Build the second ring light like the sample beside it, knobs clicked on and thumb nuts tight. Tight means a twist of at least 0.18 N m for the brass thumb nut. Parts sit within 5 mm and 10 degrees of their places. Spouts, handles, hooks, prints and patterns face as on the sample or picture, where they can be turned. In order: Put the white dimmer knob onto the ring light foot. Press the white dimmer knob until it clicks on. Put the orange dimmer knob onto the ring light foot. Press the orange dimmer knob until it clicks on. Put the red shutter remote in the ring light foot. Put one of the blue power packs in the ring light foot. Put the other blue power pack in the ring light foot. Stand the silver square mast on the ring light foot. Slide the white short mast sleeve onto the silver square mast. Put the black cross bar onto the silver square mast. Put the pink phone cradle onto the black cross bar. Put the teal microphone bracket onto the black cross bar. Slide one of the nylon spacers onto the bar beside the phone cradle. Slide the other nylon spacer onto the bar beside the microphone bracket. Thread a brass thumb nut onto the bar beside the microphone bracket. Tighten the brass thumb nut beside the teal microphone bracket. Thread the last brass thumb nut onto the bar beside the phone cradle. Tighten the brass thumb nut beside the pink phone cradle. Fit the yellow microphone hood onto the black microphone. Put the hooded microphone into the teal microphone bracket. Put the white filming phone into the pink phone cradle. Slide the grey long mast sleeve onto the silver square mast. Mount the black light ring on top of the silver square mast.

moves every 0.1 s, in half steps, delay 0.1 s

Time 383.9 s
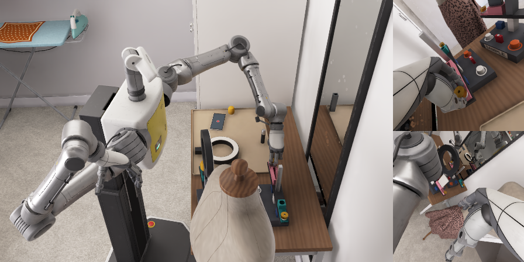C541 R429737460492597479588517545104t509490633i525612635m507613635r489613631e365750440 L575841588500600499503501600024t515470635i526430636m507429636r489457571e537744674

L499500504501564498500t501494498i499503498m500503498r500500499
L499500504501590498500t501489497i499505498m500506498r500500497e527550454
L497498501500608500500t501487497i499507498m499506498
L500498500500614500500t501489497m499507498r500500497e542536407
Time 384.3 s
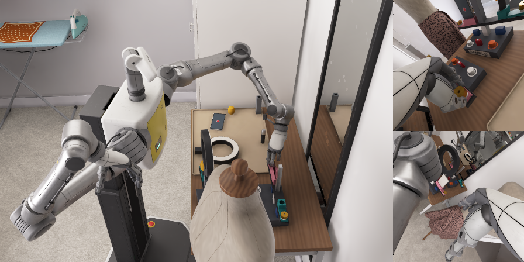C541 R429737461492597479588517545104t509490633i525612635m507613635r489613631e365750439 L575842588501600498552501586022t515468634i526430636m507429635r489457569e542754666

L500498500501616498500t501489497r500500497
L499498502503616497500t501489497m500506498r500500497
L497500501503614497500t501488497r500500497e528510402
L500498500503614497500t501488497r500499497
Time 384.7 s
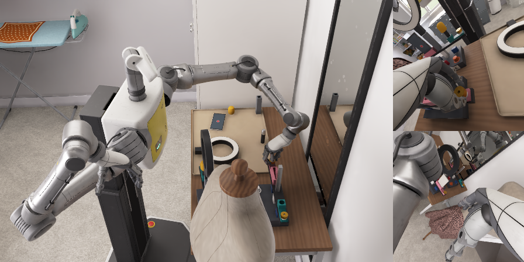C541 R429737460492597479588517545104t509490633i525612635m507613635r489613631e365750440 L575842588500600497598500519022t515469634i526431635m506430635r489457566e548758647

L500498500503614497500t500488497r500499497e517498423
L499498502503614497500t500488497r500499497
L502498501503614497500t500488497r500499498e508490454
L501498503502614494500t500488497
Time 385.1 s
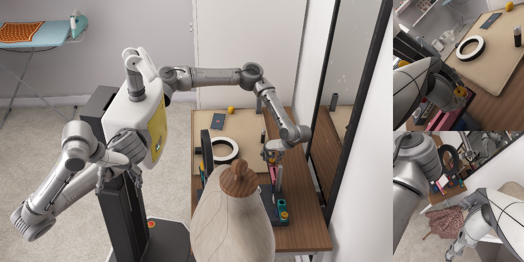C541 R429737460492597479588517545104t509490633i525612635m507613635r489613631e365750440 L575842588499600497581499441022t515469634i526431635m506430635r489455562e550757636

L500498500501604496500t500488497r500498499
L497498501501584496500t500488497e501484496
L498498499501556496500t500488497
L499498502501526498500t500488497
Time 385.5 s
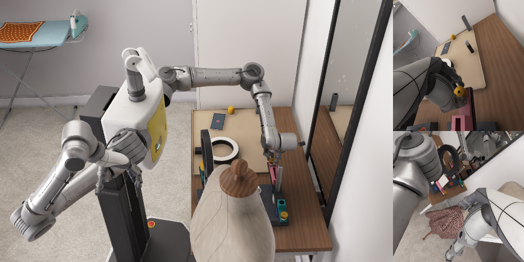C541 R429737460492597479588517545104t509490633i525612635m507613635r489613631e365749440 L575841587500600498526498403022t515469634i526431635m506430635r489453560e551754635

Lt500488497
Lt500488497
L499498502t500488497
Lt500489497m500505498
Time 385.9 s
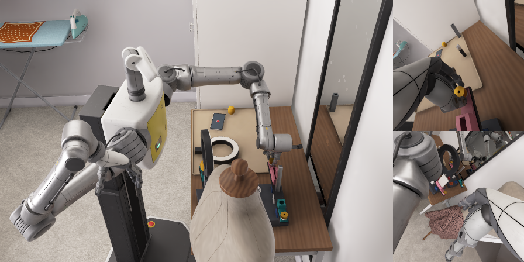C541 R429737460492597479588517545104t509490633i525612635m507613635r489613631e365749440 L576842587500600498520498402022t515469634i526431635m506430635r489453560e551754635

Lt500495499i500503499m500503499
L499496502500496500500t500501500i500499500m500500501
L499496502500482500500m500499500
L499496504500462500500i500499500
L499498504500434500500t500501500i500499500m500499499
